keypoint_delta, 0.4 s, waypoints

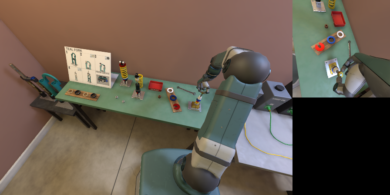R 391 627 502, 19 80 -57, -25 60 76, 10, tips 17 29 107, 18 64 107, 7 43 74. Base. Camera 798, 0 80 60, 100 0 0

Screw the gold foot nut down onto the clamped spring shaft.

R456500458603503609580498576t500500500i500499500m500500499
